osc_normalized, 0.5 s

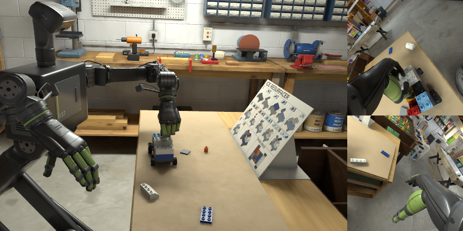R 354 -421 188, 0 0 -100, 100 0 0, 96, tips 15 -12 123, 21 106 124, 4 106 125, -13 107 122, -28 104 102. L 446 42 98, 0 2 -100, -36 93 2, 8, tips 18 -30 106, 18 -62 107, 7 -45 63, -10 -43 56, -22 -42 51. Base. Camera 710 -975 563, -21 92 -33, 97 24 5

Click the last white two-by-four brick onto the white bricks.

[-0.003, 0.000, 0.001, 0.000, 0.000, 0.000, -1.00, 0.000, 0.000, 0.000, 0.000, 0.000, 0.000, 0.000, 0.000, 0.000, 0.000, 0.000, 0.000, 0.000, 0.000, 0.000, -0.002, 0.000, -0.020, 0.000, 0.000, 0.000, 1.00, 0.000, 0.000, 0.000, 0.000, -0.002, 0.009, 0.000, 0.000, 0.000, 0.000, 0.000, 0.000, 0.000, 0.000, 0.000, 0.000, 0.000, 0.000]
